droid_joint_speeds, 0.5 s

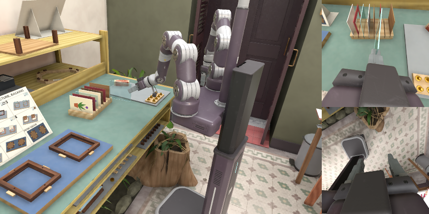R joints 52 -1 35 120 0 26 -52, 224 -403 171, 0 -1 -100, -1 -100 1, 71. L joints -35 20 48 91 70 -47 -35, 518 52 166, 79 29 -55, 23 -96 -17, 2. Torso joints 789. Base. Camera -408 1107 786, 49 -74 -46, -82 -57 6

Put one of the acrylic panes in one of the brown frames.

[0.00, 0.02, -0.02, 0.01, 0.00, 0.00, -0.01, 0.24, 0.63, -0.57, 0.14, 0.66, -0.62, 0.19, -0.64, 1.00, 0.000, 0.000, 0.000, 0.000]
